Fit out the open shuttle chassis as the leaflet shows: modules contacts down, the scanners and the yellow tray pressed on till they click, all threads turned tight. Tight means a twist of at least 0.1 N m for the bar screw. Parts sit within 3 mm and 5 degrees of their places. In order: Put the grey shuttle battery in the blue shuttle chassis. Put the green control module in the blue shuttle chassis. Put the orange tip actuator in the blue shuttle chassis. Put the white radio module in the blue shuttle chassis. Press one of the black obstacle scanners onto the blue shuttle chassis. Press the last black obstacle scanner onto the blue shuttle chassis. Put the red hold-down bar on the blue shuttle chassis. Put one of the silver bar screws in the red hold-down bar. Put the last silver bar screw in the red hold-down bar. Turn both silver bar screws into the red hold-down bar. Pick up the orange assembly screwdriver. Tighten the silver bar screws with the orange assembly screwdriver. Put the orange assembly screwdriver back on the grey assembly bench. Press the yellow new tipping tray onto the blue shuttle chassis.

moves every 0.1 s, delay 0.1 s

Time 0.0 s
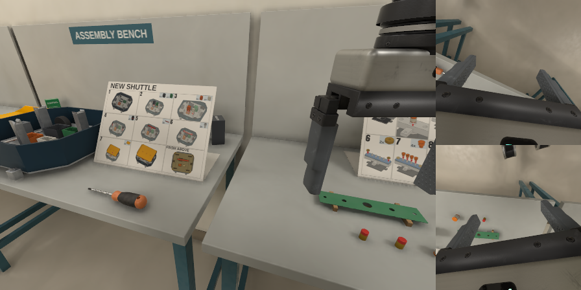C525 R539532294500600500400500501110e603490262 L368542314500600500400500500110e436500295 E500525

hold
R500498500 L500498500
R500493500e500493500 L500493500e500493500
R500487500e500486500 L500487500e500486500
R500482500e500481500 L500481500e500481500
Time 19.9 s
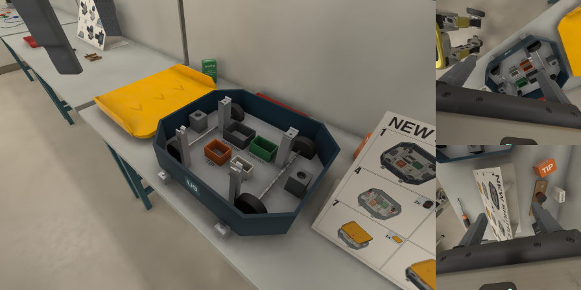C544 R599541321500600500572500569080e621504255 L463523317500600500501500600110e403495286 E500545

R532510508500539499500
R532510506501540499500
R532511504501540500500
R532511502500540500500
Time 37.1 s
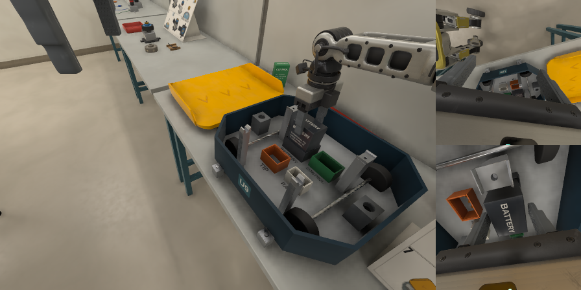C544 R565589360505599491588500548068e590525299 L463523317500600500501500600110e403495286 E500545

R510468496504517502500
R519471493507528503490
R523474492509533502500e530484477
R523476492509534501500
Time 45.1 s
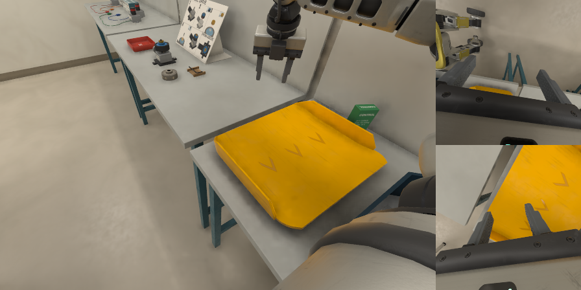C544 R543566382507597522595501468058e593521319 L423523284500600500448500585110e389495227 E468545

R552509504503520498500
R551510504503520497500
R551511504503520497500
R551513503503520498500
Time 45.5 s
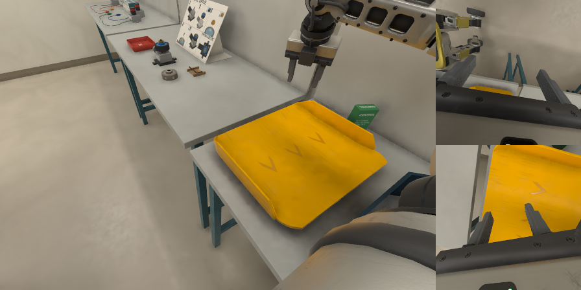C544 R566570384516596523581500441058e600526313 L423523284500600500448500585110e389495227 E468545

R550515503503520498500
R549516503502520497500
R549517503502520496500
R549518502502520496500
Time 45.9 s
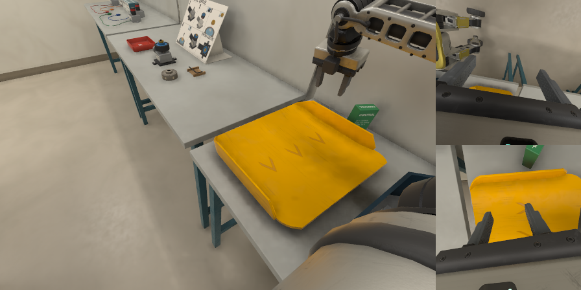C544 R589577385527594519559500419058e604529308 L423523284500600500448500585110e389495227 E468545

R549520502502519497500
R547520502502519497500
R543519501501518496500
R536516501501515497500
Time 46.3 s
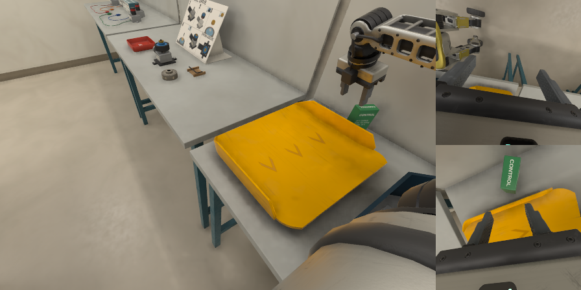C544 R610585386536593512532500405058e604530309 L423523284500600500448500585110e389495227 E468545

R525511501501511498500
R515507501501506498500
R507503501500503499500
hold
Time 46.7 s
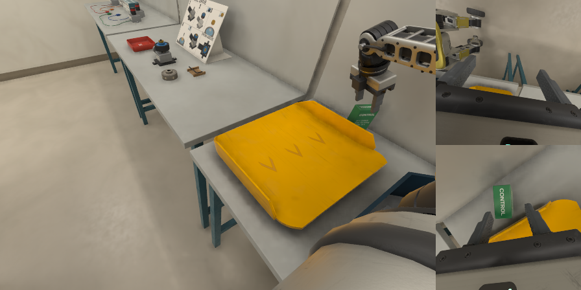C544 R620590386540591508518500402058e602530311 L423523284500600500448500585110e389495227 E468545

hold
hold
R500500500
R500501501
R502504504500505500500
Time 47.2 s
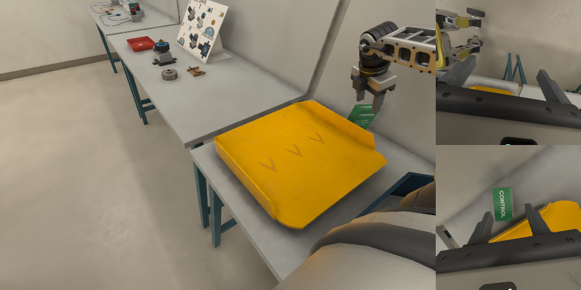C544 R620590386540591507518500402058e602530311 L423523284500600500448500585110e389495227 E468545

R505508508500510500500
R508516508500510500500
R510522505500507500500
R509519502
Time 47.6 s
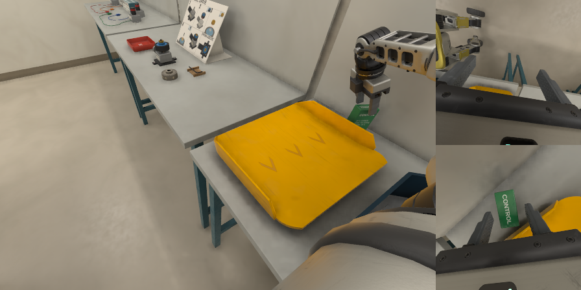C544 R623595389540591502505500400058e597531316 L423523284500600500448500585110e389495227 E468545

R506512500
R503506500
hold
hold
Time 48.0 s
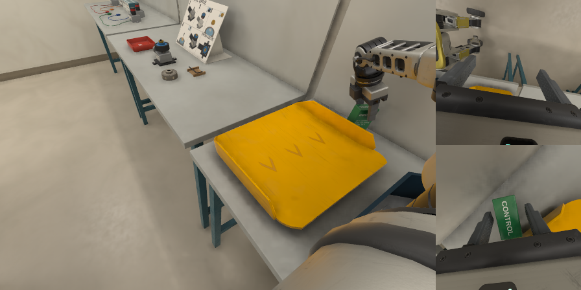C544 R625600389540591501504500400058e594533319 L423523284500600500448500585110e389495227 E468545

hold
R500500500500500500460
R500500500
hold
hold
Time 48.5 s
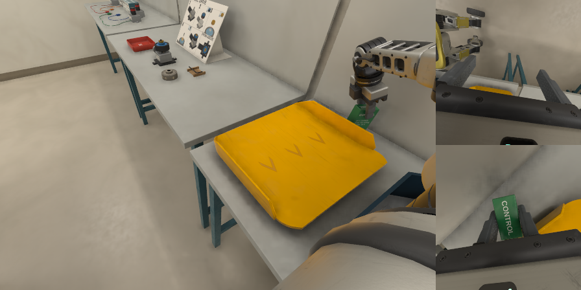C544 R625600389541591501504500400034e594533319 L423523284500600500448500585110e389495227 E468545

R500496500
R500488500
R498476500500496500500
R493464501500490500500
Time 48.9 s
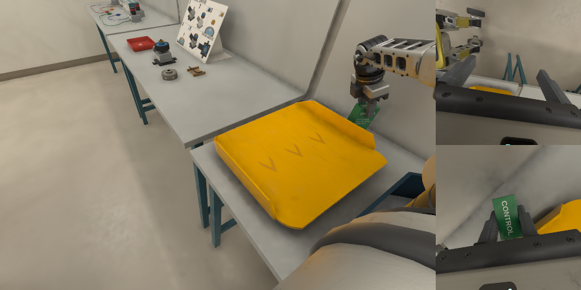C544 R625597389540591502505500400034e596531317 L423523284500600500448500585110e389495227 E468545

R489456502500483500500
R485452504500477500500
R482450505500473500500
R481450504500471500500
